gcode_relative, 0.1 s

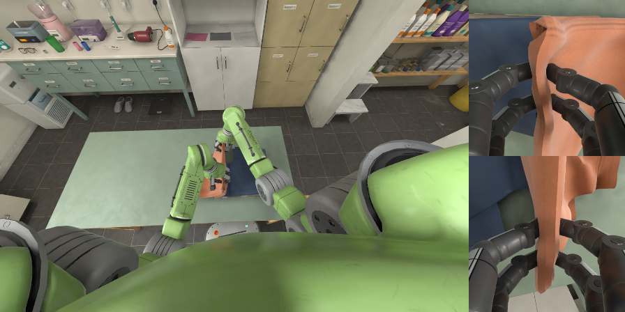R 516 -39 148, 4 23 -97, 17 96 23, 3, tips 19 -6 146, 18 13 145, -18 9 147, -18 -10 146. L 348 -6 148, -4 -25 -97, 17 95 -25, 3, tips 17 4 146, 18 -16 146, -18 -13 146, -18 6 146. Base. Head -12 63. Camera 95 -13 870, 44 -9 -89, -20 -98 0

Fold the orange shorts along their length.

T1 G91 G1 X-0.7 Y-3.4 Z-0.6 A0.1 B0.0 C-0.1 S0.0
T2 G91 G1 X-0.4 Y-3.3 Z-0.3 A0.3 B-0.1 C0.2 S0.0
